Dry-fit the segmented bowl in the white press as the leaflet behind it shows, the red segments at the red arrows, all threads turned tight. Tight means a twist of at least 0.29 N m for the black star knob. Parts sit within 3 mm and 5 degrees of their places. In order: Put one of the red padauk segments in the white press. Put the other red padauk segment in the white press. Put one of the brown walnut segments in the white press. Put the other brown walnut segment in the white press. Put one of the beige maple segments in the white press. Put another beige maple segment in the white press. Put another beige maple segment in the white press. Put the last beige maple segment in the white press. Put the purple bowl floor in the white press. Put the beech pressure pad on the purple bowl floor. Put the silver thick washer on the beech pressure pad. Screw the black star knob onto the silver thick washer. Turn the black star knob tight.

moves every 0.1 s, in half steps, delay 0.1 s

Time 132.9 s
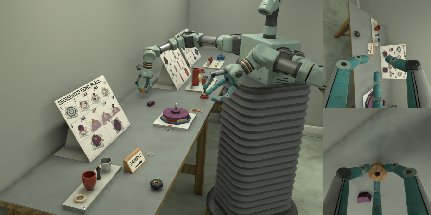C522 R477680776485599505597514520037t500474646i523514646m476514646e549603800 L547611565420557485447419476045t500530646i526484647m474484647e656594544

R563462383
R562464378
R562468378
R562468378
R562468378e465484457
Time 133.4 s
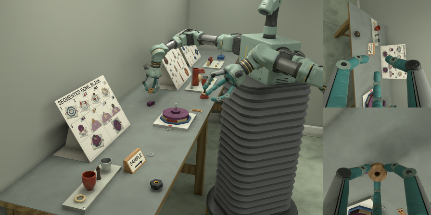C522 R489673751484599505597514519037t500474646i523514646m476514646e547600798 L547611564420557485447419476045t500530646i526484647m474484647e656594544

R562468378e461480449
R562468378
R563470381
R562470378
R562470378
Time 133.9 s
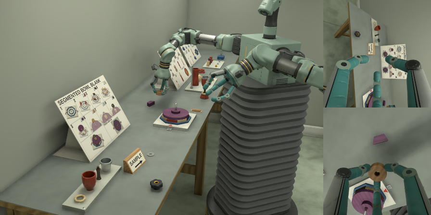C522 R502666725485599505597514519037t500474646i523514646m476514646e538596786 L547611564420557485447419476045t500530646i526484647m474484647e656594544

R562470378
R562470378
R561472380
R560476384
R556482393
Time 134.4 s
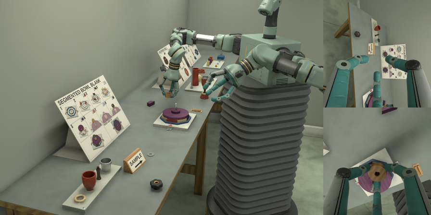C522 R515661699485599505597514519037t500474646i523514646m476514646e529593765 L547611564420557485447419476045t500530646i526484647m474484647e656594544

R546494411
R535504435
R521506464
R510502486
hold
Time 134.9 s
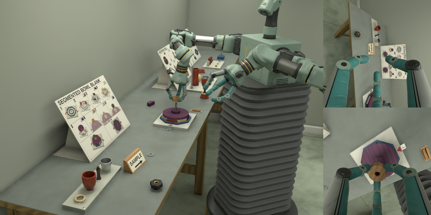C522 R521661685485599505597514519037t500474646i523514646m476514646e525594752 L547611564420557485447419476045t500530646i526484647m474484647e656594544

Ri486490494m516493494
hold
R502498501
R501502502
R501508504
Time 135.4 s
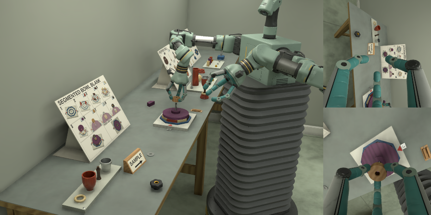C522 R521661685485599505597514519037t500474646i524513646m477514646e525594752 L547611564420557485447419476045t500530646i526484647m474484647e656594544

R502512507
R503512505i484492493m514491494
R501510502
R501510502
R501510502
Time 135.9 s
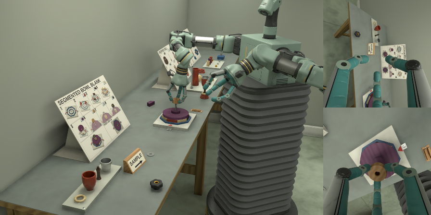C522 R521664685485599505597514519037t500474646i524514646m477514646e525596752 L547611564420557485447419476045t500530646i526484647m474484647e656594544

R501510502
R501510502
R501514502
R501520502
R501526502
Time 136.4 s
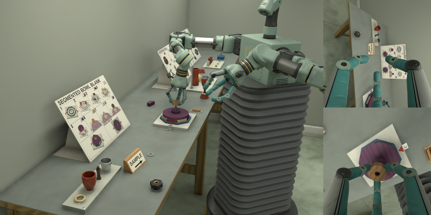C522 R522667685485599505597514519037t500474646i524514646m477514646e525598752 L547611564420557485447419476045t500530646i526484647m474484647e656594544

R501528502
R501530502
R501528502
R501526502
R501518502t500506498i492495497m508496497
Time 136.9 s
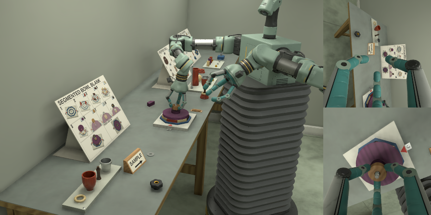C522 R521674685485599505597514519037t500474646i524514646m477514646e525602752 L547611564420557485447419476045t500530646i526484647m474484647e656594544

Rt500499500i499500500m501500500
R501502502t500499500i501501500m499501500
Rt500498500i502501500m498501500
Rt500497500i503502500m497502500
Rt500494500i504503500m495503500
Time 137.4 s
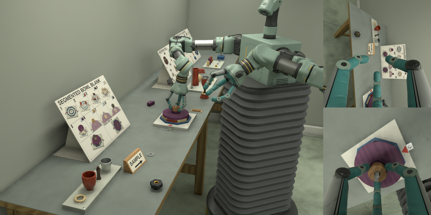C522 R521675685485599505597514519043t500471646i526515646m474515646e525603752 L547611564420557485447419476045t500530646i526484647m474484647e656594544

Ri503502500m496502500
Ri502501500
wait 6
R501498504
hold
hold
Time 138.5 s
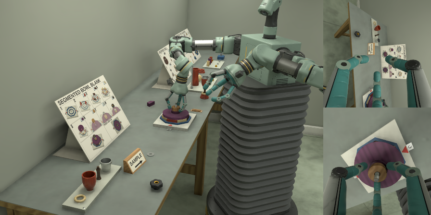C522 R521675686485599505597514519052t500466646i529517646m470517646e525603752 L547611564420557485447419476045t500530646i526484647m474484647e656594544

hold
hold
Lt500508503i506497502m493497502
Lt500524505i521488504m479488504
Lt500539503i535480502m465480502
Lt500538498i537479498m463479498
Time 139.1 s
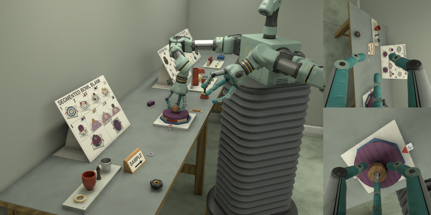C522 R521675686485599505597514519052t500466646i529517646m470517646e525603752 L547611564420557485447419476090t500554652i545474651m454474651e656594544

Lt500527495m475485495
Lt500514496i513493496
hold
hold
Lm499500500
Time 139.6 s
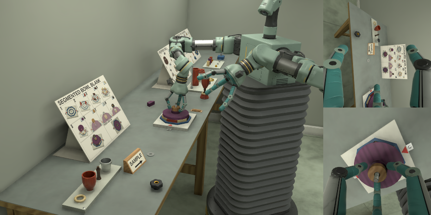C522 R521675686485599505597514519052t500466646i529517646m470517646e525603752 L547611564420557485447419476142t500582647i571459647m430459646e656594544

R501494502
R501480502
R501460502
R498434506
R494418513497500503500
